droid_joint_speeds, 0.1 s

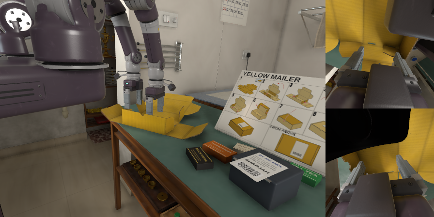R joints -22 53 24 74 0 29 -83, 479 -16 61, 0 0 -100, 96 27 0, 94. L joints -12 43 28 88 2 22 -65, 450 106 80, -1 -1 -100, -97 -25 2, 88. Torso joints 742. Base. Camera -98 -565 328, 72 63 -30, 67 -75 4

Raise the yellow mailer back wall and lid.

[0.23, -0.40, 0.05, 0.31, 0.00, 0.02, -0.16, 0.00, 0.00, -0.01, 0.01, 0.01, 0.00, -0.01, 0.00, 0.05, 0.001, 0.000, 0.000, 0.00]
